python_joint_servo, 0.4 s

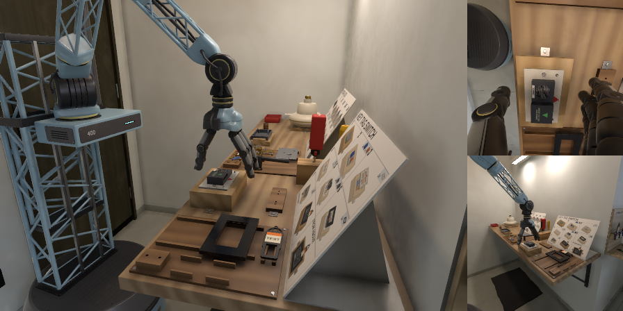R joints 30 37 32 105 -26 45 8, 705 -69 84, 0 1 -100, 99 12 0, 137, tips 0 -82 180, 30 91 178, 0 78 182, -30 89 180. Torso joints 509. Base. Camera 1051 -843 384, -36 88 -30, 93 37 -1
arm.servo_j([0.525, 0.651, 0.553, 1.831, -0.455, 0.791, 0.141])
arm.gripper.move(0.137)
arm.move_thumb(0.000, -0.082, 0.180)
arm.move_index(0.030, 0.091, 0.178)
arm.move_middle(0.000, 0.078, 0.182)
arm.move_ring(-0.030, 0.089, 0.180)
torso.move(0.509)
base.move(0.000, 0.000, 0.000)

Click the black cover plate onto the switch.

arm.servo_j([0.528, 0.643, 0.557, 1.830, -0.449, 0.799, 0.136])
arm.gripper.move(0.152)
arm.move_thumb(0.000, -0.089, 0.176)
arm.move_index(0.030, 0.087, 0.178)
arm.move_middle(0.000, 0.085, 0.178)
arm.move_ring(-0.030, 0.087, 0.178)
